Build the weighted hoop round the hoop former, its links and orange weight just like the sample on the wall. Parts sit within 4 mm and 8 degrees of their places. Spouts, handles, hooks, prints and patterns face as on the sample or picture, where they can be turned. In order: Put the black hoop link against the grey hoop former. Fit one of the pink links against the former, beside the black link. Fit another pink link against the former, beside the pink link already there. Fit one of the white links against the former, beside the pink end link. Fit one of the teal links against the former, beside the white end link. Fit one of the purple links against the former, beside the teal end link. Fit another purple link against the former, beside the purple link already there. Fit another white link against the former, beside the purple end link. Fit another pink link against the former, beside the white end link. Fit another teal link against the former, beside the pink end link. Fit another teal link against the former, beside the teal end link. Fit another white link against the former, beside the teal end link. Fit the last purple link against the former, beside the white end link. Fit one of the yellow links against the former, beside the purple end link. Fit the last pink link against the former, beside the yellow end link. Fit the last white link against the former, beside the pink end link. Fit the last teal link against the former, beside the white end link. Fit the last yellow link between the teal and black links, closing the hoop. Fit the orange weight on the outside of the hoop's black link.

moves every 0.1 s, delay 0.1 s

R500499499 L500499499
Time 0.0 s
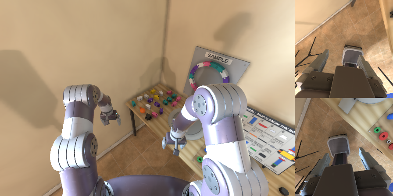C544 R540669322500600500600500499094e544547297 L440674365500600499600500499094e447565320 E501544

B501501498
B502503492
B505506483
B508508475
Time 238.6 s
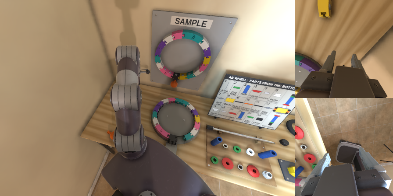C554 R617666219500600500474500403094e597542221 L482669399500600499487501599051e483566348 E540554

hold
L499499499500500501500
hold
hold
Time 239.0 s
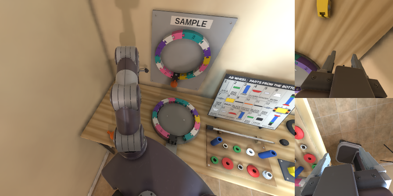C554 R617666219500600500474500403094e596542221 L481669400500600499484500599051e483567348 E540554

hold
B494501500
B481502500
B465504499
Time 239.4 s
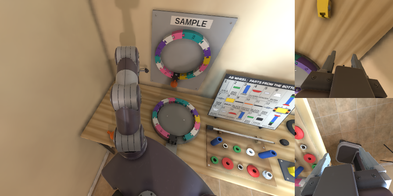C554 R617666219500600500474500403094e594542219 L480669400499600499484501599051e481567346 E540554

B452505499
B445506499
B445506499
B449506499
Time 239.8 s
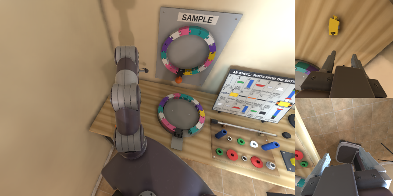C554 R617665219500600501474501403094e595542219 L481668400500600500484500599051e481566346 E540554

L502501502500500500500 B459505499
B473503499
B488501500
hold
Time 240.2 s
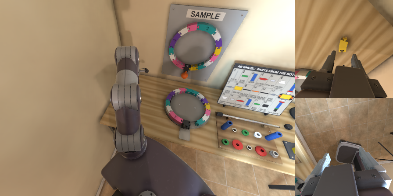C554 R618665220501600501474501403094e598542222 L482668401500600500484500599051e485567349 E540554

hold
hold
hold
hold
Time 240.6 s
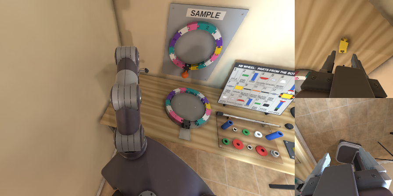C554 R617666219500600500474500403094e596542220 L481669400500600500484500599051e483567348 E540554

L497518497
L496535497
L495534497
L496521497501499500500
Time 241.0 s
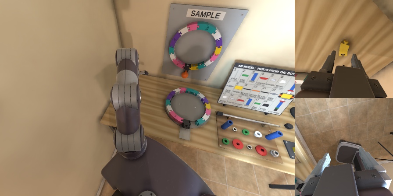C554 R617666219500600500474500403094e596542221 L480676400500600499484500599051e483571351 E540554

L498515498
L500515498
L500513499
L500509499
